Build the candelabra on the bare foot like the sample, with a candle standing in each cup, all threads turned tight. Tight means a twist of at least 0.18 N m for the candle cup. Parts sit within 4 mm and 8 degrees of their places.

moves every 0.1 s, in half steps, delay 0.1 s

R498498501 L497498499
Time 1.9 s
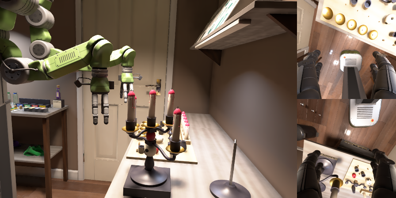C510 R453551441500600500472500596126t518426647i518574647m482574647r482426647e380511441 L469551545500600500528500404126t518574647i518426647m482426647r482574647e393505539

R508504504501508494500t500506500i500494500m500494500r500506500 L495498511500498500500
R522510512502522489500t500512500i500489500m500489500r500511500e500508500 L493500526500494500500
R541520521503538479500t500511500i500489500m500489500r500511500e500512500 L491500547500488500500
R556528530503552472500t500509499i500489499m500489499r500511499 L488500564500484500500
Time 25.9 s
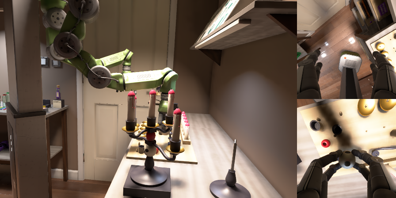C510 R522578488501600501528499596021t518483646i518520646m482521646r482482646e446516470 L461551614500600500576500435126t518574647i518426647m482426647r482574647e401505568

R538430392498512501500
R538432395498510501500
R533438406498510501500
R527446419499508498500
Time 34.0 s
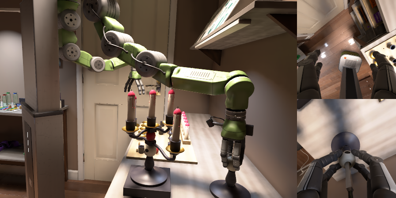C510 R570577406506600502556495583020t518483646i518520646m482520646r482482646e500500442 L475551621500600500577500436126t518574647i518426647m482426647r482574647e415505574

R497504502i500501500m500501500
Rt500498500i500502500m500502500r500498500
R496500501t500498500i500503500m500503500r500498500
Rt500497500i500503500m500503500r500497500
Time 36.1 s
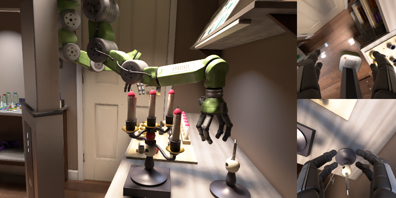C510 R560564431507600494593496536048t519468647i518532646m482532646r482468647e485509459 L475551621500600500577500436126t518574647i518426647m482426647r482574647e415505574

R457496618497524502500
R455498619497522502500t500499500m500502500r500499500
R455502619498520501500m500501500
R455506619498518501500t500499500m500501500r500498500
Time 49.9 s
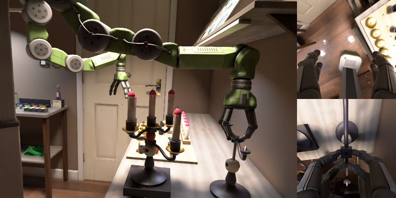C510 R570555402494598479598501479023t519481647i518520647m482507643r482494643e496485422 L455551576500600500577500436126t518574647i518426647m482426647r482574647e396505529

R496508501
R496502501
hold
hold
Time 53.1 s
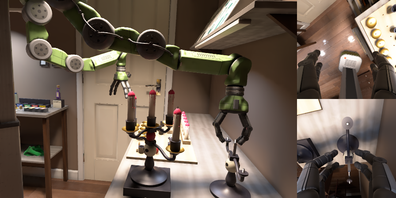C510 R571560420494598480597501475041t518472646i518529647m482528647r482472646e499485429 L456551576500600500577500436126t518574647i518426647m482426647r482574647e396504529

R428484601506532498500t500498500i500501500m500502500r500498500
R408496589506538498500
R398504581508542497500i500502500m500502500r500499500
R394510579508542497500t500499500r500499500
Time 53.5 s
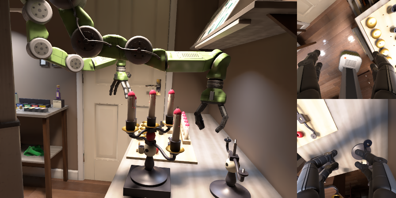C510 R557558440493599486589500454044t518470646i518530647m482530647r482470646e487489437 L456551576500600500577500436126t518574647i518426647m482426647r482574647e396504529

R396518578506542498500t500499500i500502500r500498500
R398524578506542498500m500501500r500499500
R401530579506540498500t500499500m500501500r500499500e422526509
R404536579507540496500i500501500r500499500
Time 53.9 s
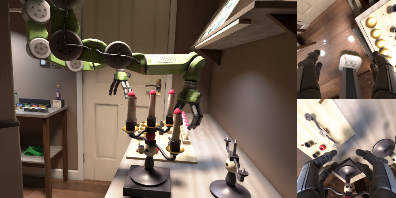C510 R537561456492599492572500430047t518469646i518531647m482531647r482469646e469494440 L455551576500600500577500436126t518574647i518426647m482426647r482574647e396504529

R404542576506538494500t500499500i500501500m500502500
R405548571506538494500t500499500m500501500r500499500
R412554559506534494500m500501500
R433562533506526494500
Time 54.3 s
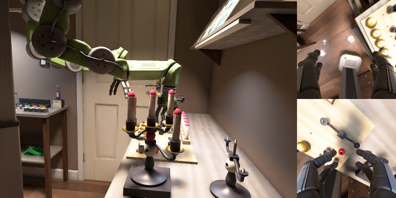C510 R518570472496600497550499414048t518468646i518532647m482532647r482468646e453499440 L455551576500600500577500436126t518574647i518426647m482426647r482574647e396504529

R453564505506516494500
R477554484504506495500
R493540476502500496500
R501520480
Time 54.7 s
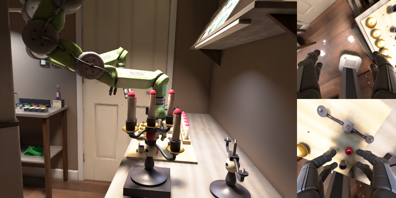C510 R510582473500600500542500409049t518468646i518532647m482532647r482468646e444504438 L455551576500600500577500436126t518574647i518426647m482426647r482574647e396504529

hold
R499498498
hold
hold
hold
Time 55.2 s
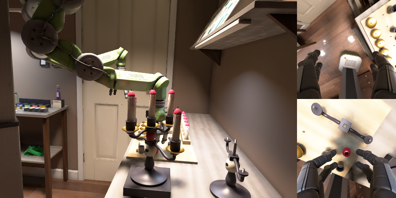C510 R510584471500600500542500409049t518468646i518532647m482532647r482468646e443505437 L455551576500600500577500436126t518574647i518426647m482426647r482574647e396504529

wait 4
R501500497
hold
hold
hold
R499516498t500501500i500499500m500499500r500501500
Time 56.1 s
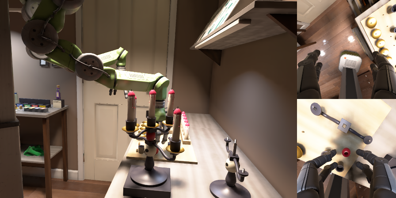C510 R511584471500600500542500409049t518468646i518532647m482532647r482468646e443505437 L455551576500600500577500436126t518574647i518426647m482426647r482574647e396504529

R499534498t500504500i500493499m500494499r500506500
R499544498t500502500i500497500m500498500r500502500
R499542498t500505500i500495500m500495500r500505500
R499538498t500505500i500495500m500496500r500505500
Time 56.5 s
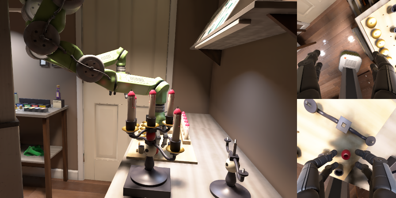C510 R511589471500600500542500409043t518470646i518529647m482530646r482470646e444507437 L455551576500600500577500436126t518574647i518426647m482426647r482574647e396504529

R497530499m500495500
R498516501t500505500i500495500m500495500r500505500
R497506499t500504500i500495500m500495500r500505500
Rt500504500i500495500m500495500
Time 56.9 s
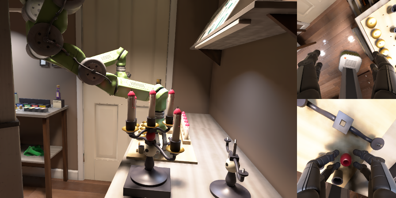C510 R511596471500600500542500409033t518475646i518524647m482525646r482475646e445509438 L455551576500600500577500436126t518574647i518426647m482426647r482574647e396504529

Rt500504500i500495500m500495500r500504500
Rt500504500i500495500m500495500r500504500
Rt500504500i500495500m500495500r500504500
Rt500504500i500495500m500495500r500504500
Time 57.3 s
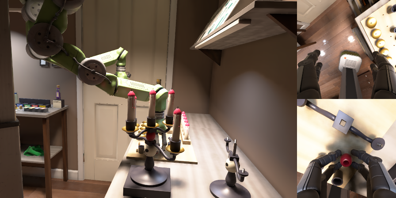C510 R511596471500600500542500409021t518481646i518518647m482519646r482481646e445509438 L455551576500600500577500436126t518574647i518426647m482426647r482574647e396504529

Rt500504500i500495500m500495500r500504500
Rt500504500i500495500m500495500r500504500
Rt500504500i500495500m500495500r500505500
Rt500504500i500495500m500495500r500505500
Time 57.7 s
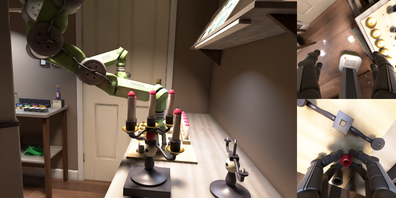C510 R511596471500600500542500409011t518486646i518512647m482514647r482485646e445509438 L455551576500600500577500436126t518574647i518426647m482426647r482574647e396504529

Rt500499500i500495500m500500499r500501500
Rt500502499i500496498m500496498r500503498
Rt500505498i500493497m500492497r500507497
Ri500495497m500493498
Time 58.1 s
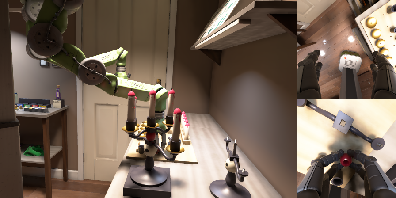C510 R511596471500600500542500409006t519486647i518509647m482512646r482487647e445509438 L455551576500600500577500436126t518574647i518426647m482426647r482574647e396504529

hold
Ri500495498m500494498
Rt500503499i500495498
R499494498
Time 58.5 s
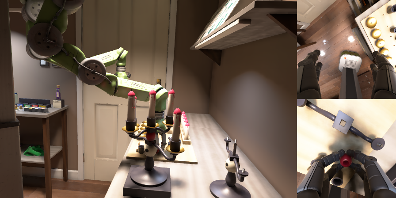C510 R511596471500600500542500409003t519489646i518508646m482511646r482488646e445509438 L455551576500600500577500436126t518574647i518426647m482426647r482574647e396504529

R502474496
R506448494
R512420489
R519400485
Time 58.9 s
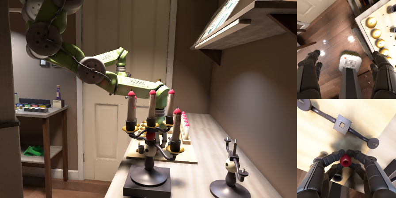C510 R511593471500600500542500409003t519489646i518508646m482511646r482488646e445507437 L455551576500600500577500436126t518574647i518426647m482426647r482574647e396504529

R525386480501498502500
R530384477501494502500e517466500
R538392467498488501500e524476500
R546408457498478501500e534484501
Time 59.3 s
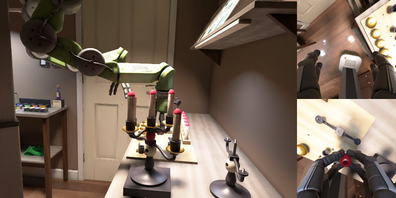C510 R516573468501600501543501410003t519489646i518508646m482510646r482488646e445500436 L455551576500600500577500436126t518574647i518426647m482426647r482574647e396504529

R556442440498466501500e545492499 Le501500502
R566474429498458501500e552500494 Le501496502
R571494416500462500500
R576496408500470500500
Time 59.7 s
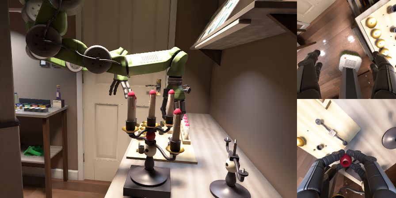C510 R528557456500600500562500421003t519489646i518508646m482510646r482488646e453499436 L455551576500600500577500436126t518574647i518426647m482426647r482574647e396504529

R577490403499482498500
R578484404499492498500
R578482404499494498500
R579482406499492498500
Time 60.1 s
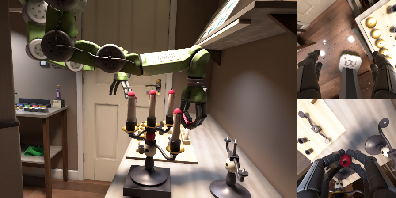C510 R544556437499600501573501432003t519489646i518508646m482510646r482488646e467497431 L456551576500600500577500436126t518574647i518426647m482426647r482574647e396504529

R577482407499488498500
R577482410499488498500
R567484421499488498500
R556488433498490497500
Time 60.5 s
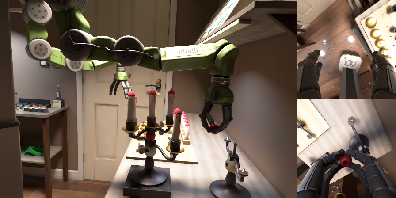C510 R560553418499600501578502437003t519489646i518508646m482510646r482488646e484490424 L456551576500600500577500436126t518574647i518426647m482426647r482574647e396504529

R541490450498492497500
R529492464498494497500
R514494481
R503496493
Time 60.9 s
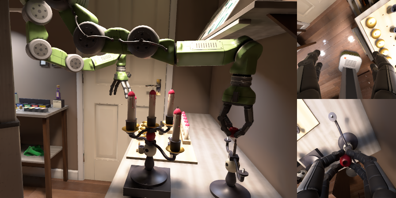C510 R570551406499600500582501442003t519489646i518508646m482510646r482488646e494483418 L456551576500600500577500436126t518574647i518426647m482426647r482574647e396504529

hold
hold
hold
hold
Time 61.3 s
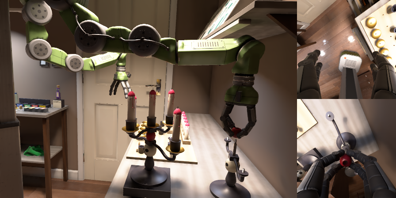C510 R571551406500600500582500443003t519489646i518508646m482510646r482488646e495483418 L456551576500600500577500436126t518574647i518426647m482426647r482574647e396504529

R497498502
R495498503
hold
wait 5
R499498498503500501500
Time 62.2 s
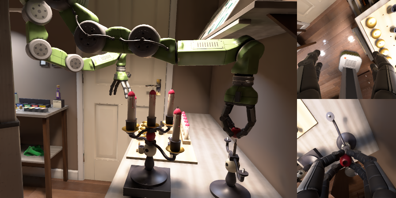C510 R571551406500600500582500443003t519489646i518508646m482510646r482488646e494483418 L456551576500600500577500436126t518574647i518426647m482426647r482574647e396504529

R500498500506500501500
R500502500
R497506499
R496510501
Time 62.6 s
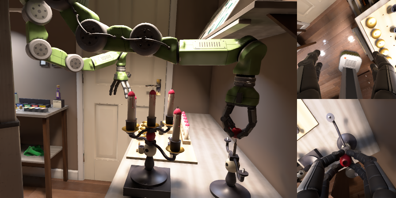C510 R572551406499600502582502443003t519489646i518508646m482510646r482488646e496482417 L456551576500600500577500436126t518574647i518426647m482426647r482574647e396504529

R496514501
R496522501
R497530499
R497544499
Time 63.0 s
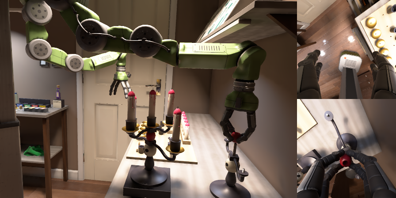C510 R571555406499600502582502443003t519489646i518508646m482510646r482488646e496483417 L455551576500600500577500436126t518574647i518426647m482426647r482574647e396504529

R498550501
R497542502
R497524502
R496512501t499499499i500501499m500500499r500501499
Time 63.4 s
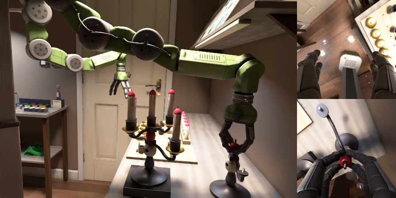C510 R571564406499600502582502443002t519489646i518507646m482510646r482488646e497486417 L456551576500600500577500436126t518574647i518426647m482426647r482574647e396504529

R496506501t499492500i500510500m500508500r500494500
R498500501500500500500t499487501i500516501m500513501r500489501
Rt500488501i500516502m500514501r500488501
Ri500510501m500509500
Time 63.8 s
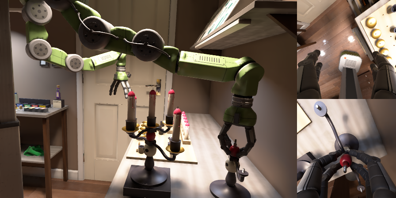C510 R571566406499600502582502443016t518482646i518514646m482516646r482484646e497486417 L455551576500600500577500436126t518574647i518426647m482426647r482574647e396504529

Rt500498500m500504500r500496500
R494498499r500499500
hold
hold
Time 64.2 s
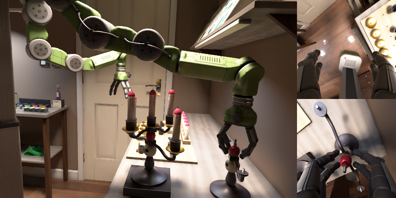C510 R572566406499600502582502443032t518476647i518524647m482524647r482476647e498486417 L456551576500600500577500436126t518574647i518426647m482426647r482574647e396504529

hold
hold
hold
R496496501
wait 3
R496474501500498500500
R496450501500494500500t500499500i500501500m500501500r500499500
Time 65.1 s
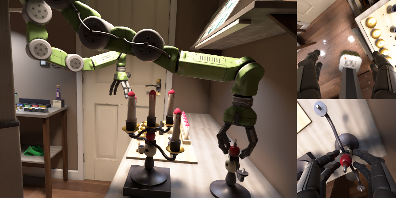C510 R571566406499600502582502443032t518476647i518524647m482524647r482476647e497486417 L456551576500600500577500436126t518574647i518426647m482426647r482574647e396504529

R498430504497488499500e497484507
R500428514497484502500t500497500i500503500m500503500r500497500e503480512
R512444543495482503500t500497500i500503500m500503500r500497500
R519468571493482504500
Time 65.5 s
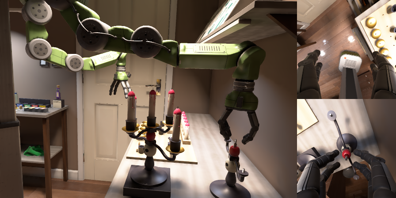C510 R572553408498600501587502450036t518474647i518526647m482526647r482474647e496484418 L455551576500600500577500436126t518574647i518426647m482426647r482574647e396503529

R509492595491484504500t500496500i500504500m500504500r500496500
R490502603489486502500t500498500i500503500m500502500r500497500
R454510603491486504500t500496500i500505500m500504500r500495500
R426508598492488503500t500498500i500503500r500498500
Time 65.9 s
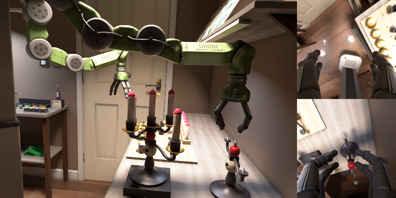C510 R574552424496600494591501459043t518470647i518529647m482529647r482471647e499481428 L456551576500600500577500436126t518574647i518426647m482426647r482574647e396504529

R405508588492490503500t500496500i500504500m500504500r500496500e422552545
R398510581492490503500t500498500i500502500r500498500
R398518578492490503500t500497500i500503500m500503500r500497500
R404530579492488503500
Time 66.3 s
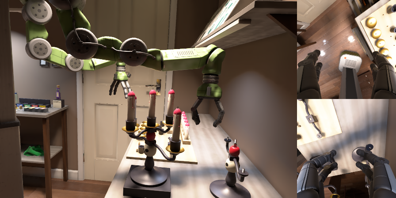C510 R555554444496599487595500468050t518467647i518533647m482533647r482467647e483491438 L455551576500600500577500436126t518574647i518426647m482426647r482574647e396503529

R412544581495486503500t500498500i500502500m500502500r500498500
R421556582495484503500t500498500i500502500m500502500r500498500
R431568580495484503500
R442576575496482501500
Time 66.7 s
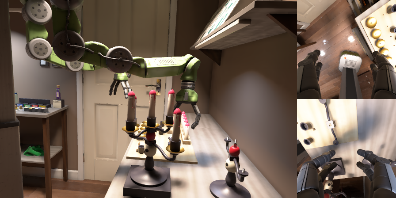C510 R538564461496598482597500478054t518465647i518535647m482535647r482465647e469498443 L455551576500600500577500436126t518574647i518426647m482426647r482574647e396503529

R455576566498484501500
R469566555498486501500
R481552539500488500500
R486540526500490500500
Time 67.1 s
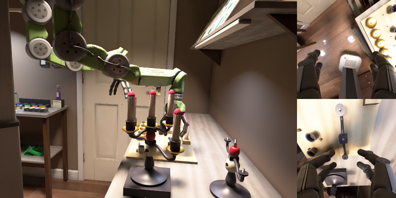C510 R530578474497598479599500488056t518464647i518536647m482536647r482464647e465503449 L455551576500600500577500436126t518574647i518426647m482426647r482574647e396503529

R493520514
hold
R497498499
hold
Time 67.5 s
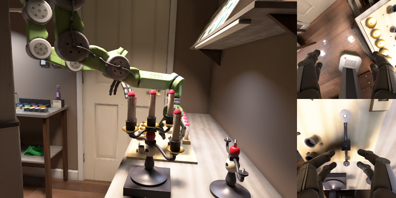C510 R529582476498598479600500491056t518464647i518536647m482536647r482464647e465504451 L455551576500600500577500436126t518574647i518426647m482426647r482574647e396503529

hold
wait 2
R501500497
hold
hold
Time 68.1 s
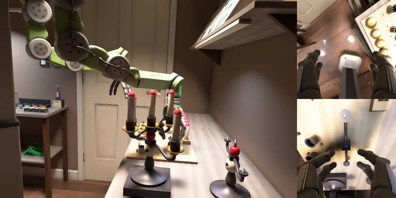C510 R529583476498598479600500491056t518464647i518536647m482536647r482464647e465505451 L455551576500600500577500436126t518574647i518426647m482426647r482574647e396503529

hold
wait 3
R496516501t500505500i500495500m500495500r500505500
R496534501t500508500i500492500m500492500r500508500
R496542501t500512500i500488500m500488500r500512500
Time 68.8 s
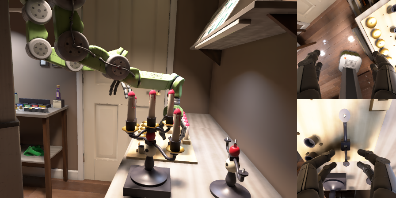C510 R529584476498598479600500491054t518465647i518535647m482535647r482465647e465505451 L455551576500600500577500436126t518574647i518426647m482426647r482574647e396503529

R497536499t500512500i500488500m500488500r500513500
R498522501t500512500i500488500m500488500r500513500
R497508499t500502499i500497499m500497499r500503499
Rt500505498i500491497m500491497r500508497
